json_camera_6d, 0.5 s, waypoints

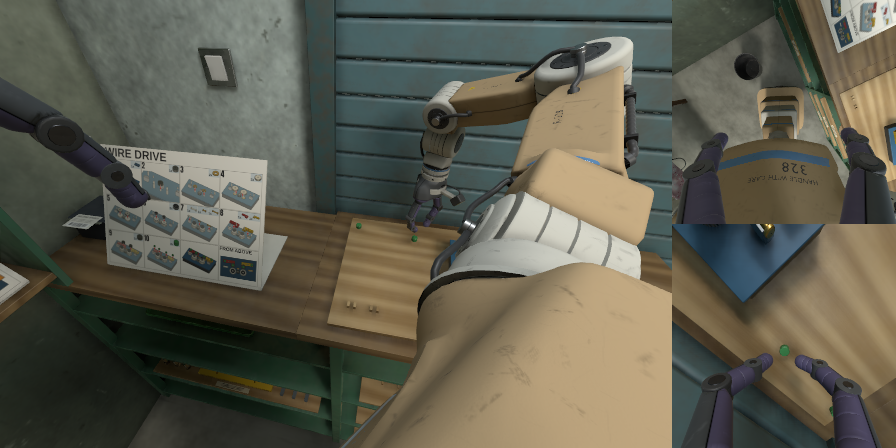R 224 3 726, 0 77 64, -86 33 -40, 25, tips 0 -21 146, 0 20 146. L -188 15 146, 0 76 65, 58 -52 62, 126, tips 0 75 146, 0 -74 147. Base. Head -54 40. Camera 543, 0 -76 -65
{"right": {"position": [0.224, 0.003, 0.726], "rotation": [0.516, 0.550, -0.657, -0.857, 0.329, -0.397], "gripper": 0.025, "thumb": [0.000, -0.021, 0.146], "index": [0.000, 0.020, 0.146]}, "left": {"position": [-0.188, 0.015, 0.146], "rotation": [-0.812, -0.377, 0.445, 0.583, -0.525, 0.620], "gripper": 0.126, "thumb": [0.000, 0.075, 0.146], "index": [0.000, -0.074, 0.147]}, "base": [0.000, 0.000, 0.000], "head": [-0.948, 0.700]}

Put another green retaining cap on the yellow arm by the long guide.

{"right": {"position": [0.218, 0.003, 0.735], "rotation": [0.516, 0.554, -0.653, -0.856, 0.333, -0.394], "gripper": 0.025, "thumb": [0.000, -0.021, 0.146], "index": [0.000, 0.020, 0.147]}, "left": {"position": [-0.188, 0.015, 0.146], "rotation": [-0.812, -0.376, 0.446, 0.583, -0.524, 0.621], "gripper": 0.126, "thumb": [0.000, 0.075, 0.146], "index": [0.000, -0.074, 0.147]}, "base": [0.000, 0.000, 0.000], "head": [-0.947, 0.700]}
